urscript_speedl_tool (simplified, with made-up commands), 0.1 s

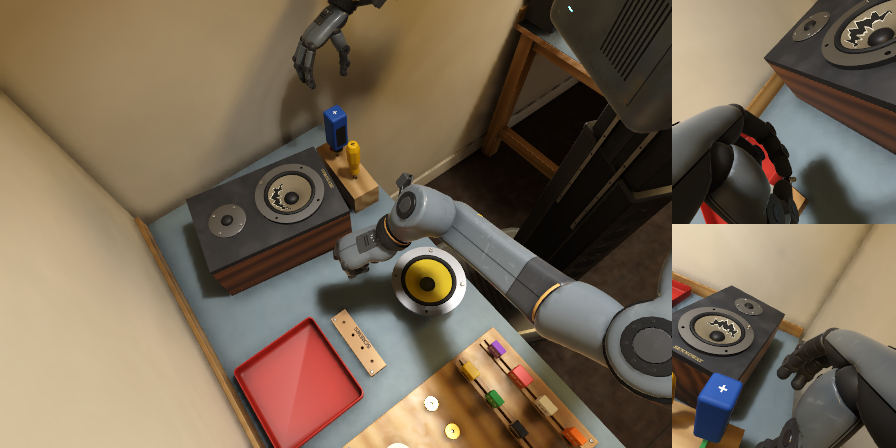R -77 655 737, 2 97 -25, -89 -9 -44, 64, tips 17 6 123, 27 87 125, 6 87 125, -16 87 121. L -20 767 331, -1 100 0, 99 1 17, 0, tips 17 -36 108, 25 -54 109, 6 -44 67, -13 -41 60. Base. Camera 928, -7 87 48, 100 9 0

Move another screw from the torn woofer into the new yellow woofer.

right: speedl(in_tool([0.000, 0.000, 0.000, 0.00, 0.00, 0.00]), a=5)
right: rq_move(84)
right: set_thumb([0.000, 0.000, 0.000])
right: set_index([0.000, 0.000, 0.000])
right: set_middle([0.000, 0.000, 0.000])
right: set_ring([0.000, 0.000, 0.000])
left: speedl(in_tool([-0.146, 0.180, 0.050, 0.00, 0.00, 0.00]), a=5)
left: rq_move(255)
left: set_thumb([0.000, 0.000, 0.000])
left: set_index([0.000, 0.000, 0.000])
left: set_middle([0.000, 0.000, 0.000])
left: set_ring([0.000, 0.000, 0.000])
set_base([0.000, 0.000, 0.00])
